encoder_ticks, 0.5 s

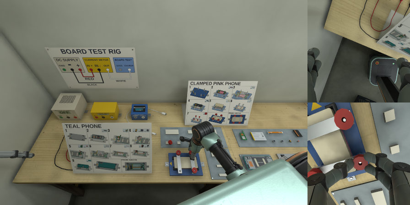R joints -14 19 104 19 -89 40, 346 -327 57, 0 0 -100, 82 -58 0, 16, tips 0 -16 145, 12 17 146, -12 17 146. L joints 11 49 113 52 -105 108, 467 408 309, 17 0 -98, 0 -100 0, 126, tips 0 75 145, 12 -74 147, -12 -74 147. Torso joints 879. Base. Head -20 49. Camera 126 -26 833, 61 -22 -76, -34 -94 0
1894,2267,3229,2263,1032,2502,16,0,-16,145,12,17,146,-12,17,146,2169,2609,3334,2638,851,3276,126,0,75,145,12,-74,147,-12,-74,147,879,0,0,2048,1822,2606

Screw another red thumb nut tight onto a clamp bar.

1897,2264,3228,2258,1030,3182,1,0,6,134,12,0,139,-12,-2,138,2168,2610,3336,2639,852,3277,126,0,75,145,12,-74,147,-12,-74,147,879,0,0,2048,1823,2607
